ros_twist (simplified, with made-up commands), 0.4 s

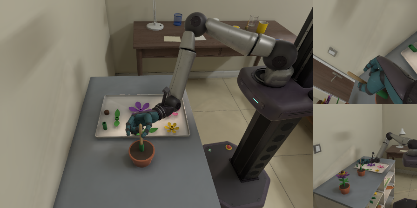R 646 125 957, 35 94 1, 94 -35 0, 24, tips 15 19 124, 15 73 126, 6 43 74, -10 40 66, -22 39 60. Base. Camera 672 592 1533, -15 -72 -68, -98 19 2

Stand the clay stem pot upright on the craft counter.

twist: {linear: {x: 0.001, y: 0.000, z: 0.002}, angular: {x: -0.30, y: 0.05, z: 0.66}}
gripper: {position: 0.023}
thumb: {thumb_x: 0.000, thumb_y: 0.002, thumb_z: 0.000}
index: {index_x: 0.000, index_y: 0.000, index_z: 0.000}
middle: {middle_x: 0.000, middle_y: 0.000, middle_z: 0.000}
ring: {ring_x: 0.000, ring_y: 0.000, ring_z: 0.000}
little: {little_x: 0.000, little_y: 0.000, little_z: 0.000}
cmd_vel: {linear: {x: 0.000, y: 0.000}, angular: {z: 0.000}}
